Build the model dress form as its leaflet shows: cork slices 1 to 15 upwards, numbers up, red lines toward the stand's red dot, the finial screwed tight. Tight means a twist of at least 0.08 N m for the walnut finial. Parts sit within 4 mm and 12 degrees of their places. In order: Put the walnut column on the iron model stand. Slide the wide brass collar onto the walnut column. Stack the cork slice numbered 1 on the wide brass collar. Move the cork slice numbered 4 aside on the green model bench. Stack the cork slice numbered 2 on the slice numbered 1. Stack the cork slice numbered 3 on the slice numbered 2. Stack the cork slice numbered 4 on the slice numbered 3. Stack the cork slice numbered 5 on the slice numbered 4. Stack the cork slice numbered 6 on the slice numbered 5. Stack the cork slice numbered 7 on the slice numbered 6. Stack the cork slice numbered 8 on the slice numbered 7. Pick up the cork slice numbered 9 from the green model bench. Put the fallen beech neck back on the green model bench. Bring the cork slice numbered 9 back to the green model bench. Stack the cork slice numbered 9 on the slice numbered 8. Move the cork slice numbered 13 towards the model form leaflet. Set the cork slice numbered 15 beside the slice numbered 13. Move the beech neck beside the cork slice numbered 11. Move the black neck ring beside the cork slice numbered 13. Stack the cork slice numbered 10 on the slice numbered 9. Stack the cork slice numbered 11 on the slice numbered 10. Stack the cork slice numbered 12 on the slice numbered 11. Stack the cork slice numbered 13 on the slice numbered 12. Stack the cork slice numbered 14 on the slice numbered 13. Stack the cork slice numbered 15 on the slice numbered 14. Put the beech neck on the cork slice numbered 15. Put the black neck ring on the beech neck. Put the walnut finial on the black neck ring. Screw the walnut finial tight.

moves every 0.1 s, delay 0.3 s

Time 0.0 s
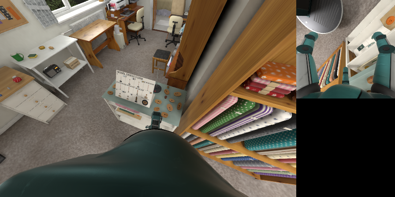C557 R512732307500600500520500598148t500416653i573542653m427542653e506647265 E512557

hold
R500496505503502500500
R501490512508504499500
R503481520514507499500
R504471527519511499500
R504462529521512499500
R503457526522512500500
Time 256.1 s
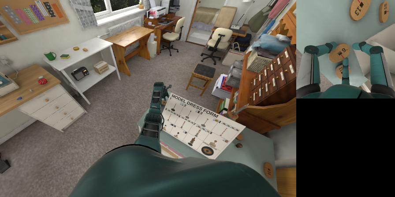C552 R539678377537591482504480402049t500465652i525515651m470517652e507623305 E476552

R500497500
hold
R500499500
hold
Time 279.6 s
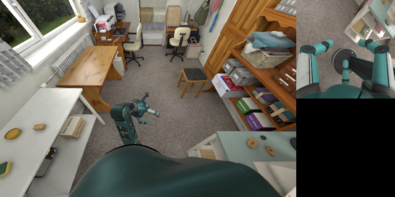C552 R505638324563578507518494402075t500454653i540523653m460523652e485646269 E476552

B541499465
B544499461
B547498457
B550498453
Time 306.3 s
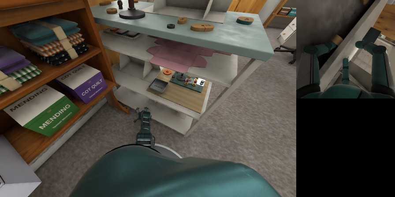C552 R484718381480552583503415553059t500462652i533519652m467519652e496639286 E476552

R500500500
hold
hold
R498500499499499500500
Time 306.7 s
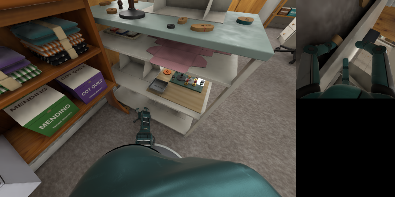C552 R483718381479552583503416554059t500462652i533519652m467519652e495639286 E476552

R496499498
R494499498498498499500
R493500497498497499500
R492499496498496500500
R491500495498496500500
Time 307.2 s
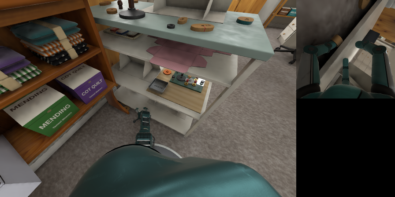C552 R482718380479553582502416555059t500462652i533519652m467519652e495640286 E476552

R490500495498496499500
R491500495498496499500
R491500495498496499500
R492500496498496499500
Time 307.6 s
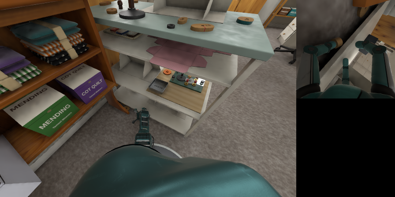C552 R478718379475556579498418557059t500462652i533519652m467519652e494640286 E476552

R493500497498497499500
R495500498498498500500
R497500499499498500500
R498500499
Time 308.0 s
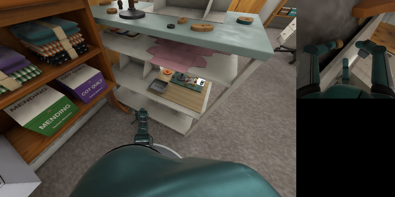C552 R475718377471559576494420560059t500462652i533519652m467519652e493640285 E476552

hold
R500500500
hold
hold
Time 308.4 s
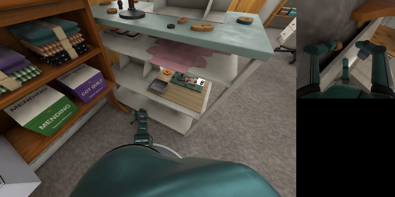C552 R473719376470560574492421560059t500462652i533519652m467519652e493640285 E476552

hold
R502500498
R504500497
R508500497499501500500
R512499499499502500500
R515499502501504500500
R515500506503505501500
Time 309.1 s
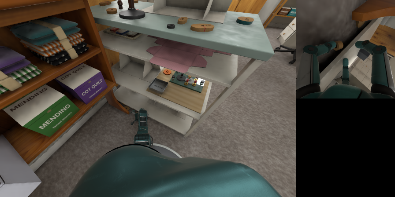C552 R474719375470560574492421560059t500462652i533519652m467519652e493640284 E476552

R512501510505506502500
R507501513506506502500
R501501513507505502500
R498500512507503502500
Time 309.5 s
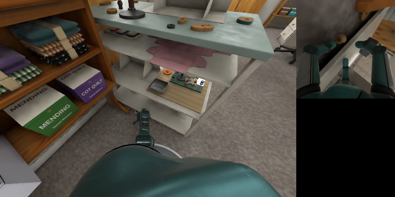C552 R480718376473559576496420560059t500462652i533519652m467519652e495641284 E476552

R495500511505501501500
R494500509504500501500
R493500505502499501500
R493500502501497500500
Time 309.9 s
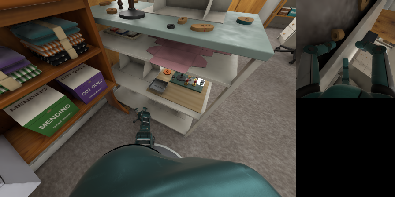C552 R481719382477550583502414552059t500462652i533519652m467519652e495639287 E476552

R492499500500495500500
R492499497500495500500
R492500495500495500500
R491500495500494500500
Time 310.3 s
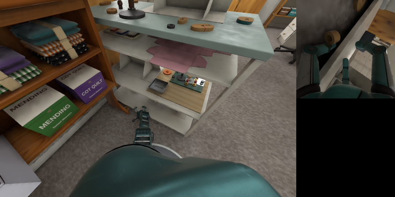C552 R478718385475546585502413548059t500462652i533519652m467519652e494636292 E476552

R491500496500494500500
R491500495499494500500
R491500494499494500500
R491500494500495500500
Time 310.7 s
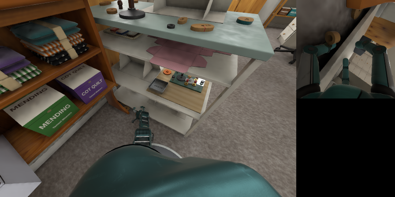C552 R475718383468546583498413548059t500462652i533519652m467519652e494637291 E476552

R491500494500495500500
R491500495500495500500
R492500496500496500500
R493500496499498499500
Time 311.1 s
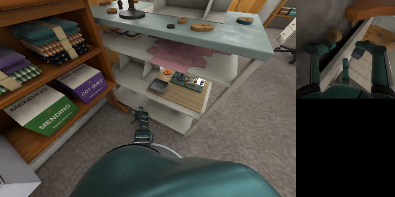C552 R471718381462547579494413549059t500462652i533519652m467519652e494637290 E476552

R495499496499498499500
R496500497
R497501498500499500500
R498500498500499500500
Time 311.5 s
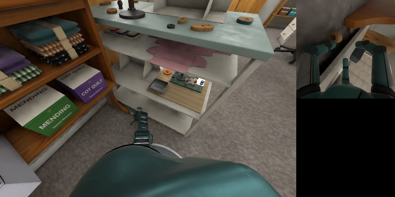C552 R467718378458548577491413549059t500462652i533519652m467519652e493638288 E476552

hold
hold
hold
hold
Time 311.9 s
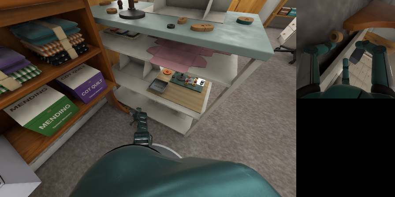C552 R465718377456548576490413549059t500462652i533519652m467519652e492639287 E476552

hold
R501498501499501500500t500504500i497498500m504498500
R503495502497502498500
R503491502494503497500t500504500i497498500m504498500
R502488502493503495500t500504500i497498500m504498500
R500488501498497491500t500504500i497498500m504498500
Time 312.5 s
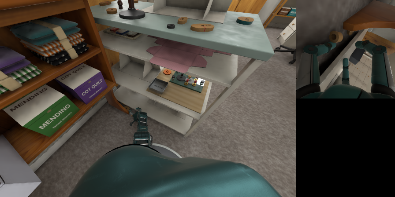C552 R466718377457549576490414550058t500463652i532519652m468519652e493639287 E476552

R497490501504489486500i497498500
R495490500507484483500t500502500m503498499
R495488499508483481500t500504499i495497499m506497498
R497486497508483479500t500501500i500500501m501500500
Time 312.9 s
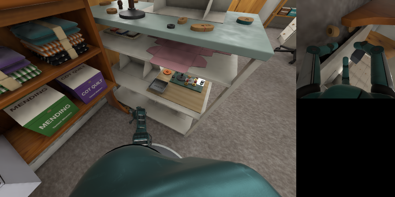C552 R467714378462557573483418555047t500469652i528516652m473516652e491640286 E476552

R497486494509484478500t500499501i500500501m498501501
R499493485507485478500t500498501
R500502477505487476500
R498513481504488476500
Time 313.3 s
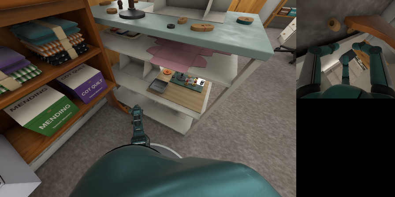C552 R465708377461561569445424535040t500472652i525515652m476514652e488642280 E476552

R495521490503488477500
R493519497502488481500
R492512500502490485500
R495507501502494491500
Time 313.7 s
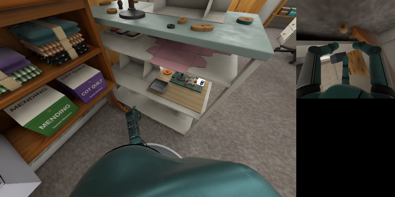C552 R465709370468567567419444519043t500470653i526515653m474515652e487645273 E476552

R496503501501496495500
hold
R499500500500499499500
R500501500
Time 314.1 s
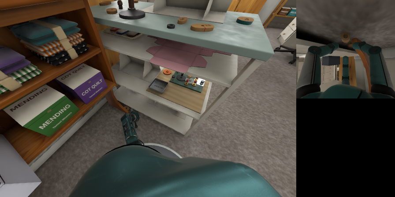C552 R462715369475571565407463504043t500470653i526515653m474515652e483644275 E476552

hold
hold
hold
R499505502500501500500
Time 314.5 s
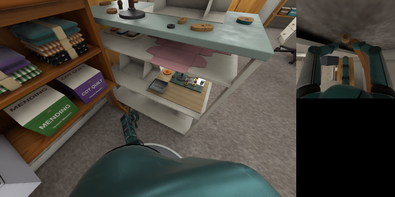C552 R462716369475572565406465502043t500470653i526515653m474515652e482643276 E476552

R498511504
R498514505
R498514506
R498512506
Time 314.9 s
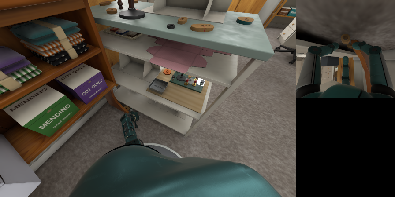C552 R461717370475572565406465503043t500470653i526515653m474515652e482643277 E476552

R498509504
R499506502
R499503501
R500501501
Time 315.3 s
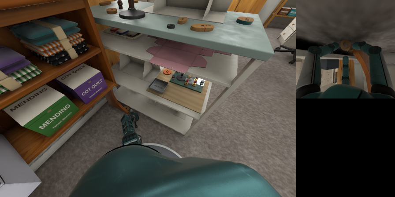C552 R461723373475572565406465503043t500470653i526515653m474515652e478638285 E476552

hold
hold
Rt500502500i497498500m502499500
Rt500508500i492496500m507496500
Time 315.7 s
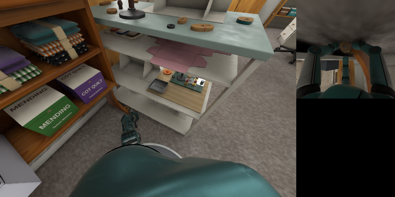C552 R460724373476572565406465503042t500471652i526515653m474515652e478637287 E476552

Rt500506500i495497500m505497500
Rt500504499i494497498m505497498
Rt500506498i492495497m508496497
hold
Ri494497498
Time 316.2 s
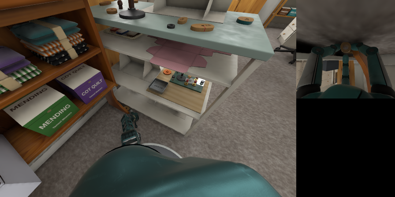C552 R460724373476572565406465503030t500477652i520512653m479512652e478637287 E476552

R500497500
R500493500
R500489499
R500486499
